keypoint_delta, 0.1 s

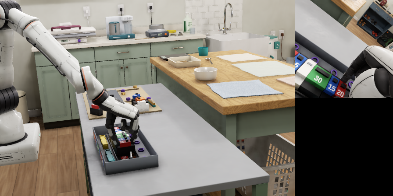R -110 535 1312, 1 100 2, 97 -1 26, 22, tips 22 35 177, 22 93 178, 10 64 89, -14 61 80, -31 59 72. Base. Camera 605, -1 27 96, 100 5 0

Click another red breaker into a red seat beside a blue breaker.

R499500500496500499505500502t500498500i500502500m500500500r500500499l501500500 B500500500
